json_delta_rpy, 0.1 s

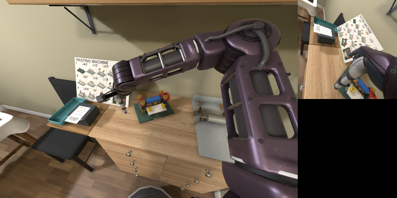R 451 59 213, -1 1 -100, 90 43 0, 60, tips 13 -11 103, 13 88 104, 5 36 62, -9 33 56, -18 33 50. Base. Camera 133 -15 523, 72 -12 -68, -16 -99 0

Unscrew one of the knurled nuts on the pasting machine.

{"arm": {"position": {"x": 1.4, "y": -1.3, "z": -0.9}, "rotation": {"roll": 0.0, "pitch": 0.1, "yaw": -0.2}, "grip": 0.68, "thumb": {"thumb_x": 0.2, "thumb_y": 6.2, "thumb_z": 0.4}, "index": {"index_x": 0.1, "index_y": -7.2, "index_z": 0.5}}}
